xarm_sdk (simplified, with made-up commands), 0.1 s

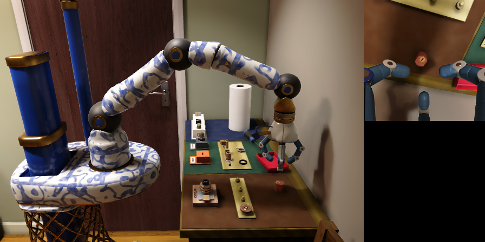R 630 -106 94, 0 0 -100, 27 96 1, 49, tips 0 -32 133, 28 16 133, -29 16 134. Base. Camera 368 -919 554, -5 93 -35, 100 4 -4
arm.set_servo_cartesian([630.4, -106.3, 93.6, 179.7, 0.1, 164.1])
arm.set_gripper_position(293)
arm.move_thumb(0.0, -32.3, 133.4)
arm.move_index(27.9, 16.3, 133.3)
arm.move_middle(-28.6, 15.9, 133.5)
base.move(0.0, 0.0, 0.0)

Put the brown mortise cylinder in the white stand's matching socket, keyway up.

arm.set_servo_cartesian([632.6, -112.3, 88.7, 179.9, 0.6, 160.6])
arm.set_gripper_position(291)
arm.move_index(27.8, 16.2, 133.9)
arm.move_middle(-28.4, 16.1, 134.1)
base.move(0.1, 0.2, 0.0)
